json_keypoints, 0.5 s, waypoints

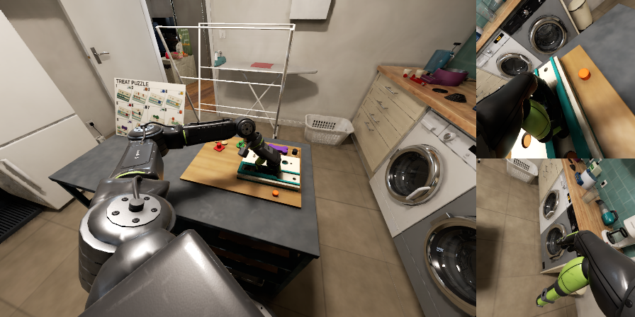R 385 -305 345, 0 0 -100, 100 0 0, 96, tips 15 -12 123, 21 106 124, 4 106 125, -13 107 122, -28 104 102. L 470 281 33, 1 0 -100, -53 85 0, 1, tips 18 -34 106, 19 -55 108, 7 -43 70, -10 -40 63, -21 -40 56. Base. Head 45 42. Camera 80 60 507, 53 53 -67, 71 -71 0
{"right": {"points": [385.1, -304.9, 465.1, 326.9, -304.8, 345.1, 442.9, -304.9, 345.0], "thumb": [14.9, -12.0, 123.1], "index": [21.1, 105.6, 124.2], "middle": [3.9, 106.3, 125.3], "ring": [-12.6, 106.7, 121.6], "little": [-28.2, 104.4, 102.2]}, "left": {"points": [468.8, 280.8, 152.8, 464.1, 289.9, 32.8, 475.1, 272.4, 32.8], "thumb": [18.3, -33.8, 105.7], "index": [18.6, -55.5, 108.3], "middle": [6.5, -43.3, 70.3], "ring": [-9.5, -40.0, 62.6], "little": [-20.9, -39.9, 56.3]}, "base": [0.0, 0.0, 0.000], "head": [0.785, 0.733]}

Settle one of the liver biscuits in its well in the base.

{"right": {"points": [384.6, -305.3, 465.1, 326.5, -305.2, 345.2, 442.5, -305.2, 345.1]}, "left": {"points": [467.6, 280.7, 151.9, 463.7, 289.1, 31.9, 474.3, 272.2, 32.0], "thumb": [18.6, -36.2, 104.0], "index": [19.7, -46.9, 104.0], "middle": [6.6, -43.4, 64.5], "ring": [-9.4, -40.9, 57.2], "little": [-21.0, -40.8, 52.5]}, "base": [0.0, 0.3, 0.000], "head": [0.783, 0.733]}
